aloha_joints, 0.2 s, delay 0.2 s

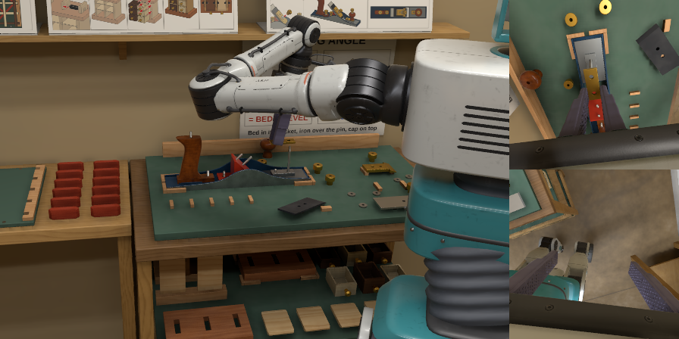R joints 122 55 -80 130 -51 105 -98, 270 -200 302, 0 0 -100, 0 -100 0, 128. L joints 39 73 -27 110 76 -116 -37, 365 457 130, -9 16 -98, -89 -46 1, 21. Torso joints 361. Base. Camera -977 162 682, 88 23 -42, 27 -96 4
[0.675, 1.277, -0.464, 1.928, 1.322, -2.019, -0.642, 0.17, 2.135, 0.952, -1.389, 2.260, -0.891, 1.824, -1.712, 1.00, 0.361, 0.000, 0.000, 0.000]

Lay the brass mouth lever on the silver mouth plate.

[0.682, 1.277, -0.474, 1.935, 1.324, -2.008, -0.630, 0.00, 2.135, 0.952, -1.389, 2.259, -0.890, 1.825, -1.712, 1.00, 0.360, 0.000, 0.000, 0.000]
